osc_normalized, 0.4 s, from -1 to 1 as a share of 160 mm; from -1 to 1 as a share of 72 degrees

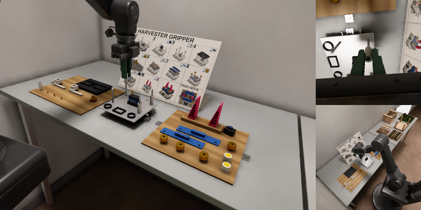R 563 -146 122, 0 0 -100, 98 -22 0, 13. Base. Camera -116 -477 399, 85 24 -47, 31 -95 7

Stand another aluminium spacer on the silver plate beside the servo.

[0.001, 0.001, -0.060, 0.000, 0.000, 0.000, 1.00, 0.000, 0.000, 0.000]
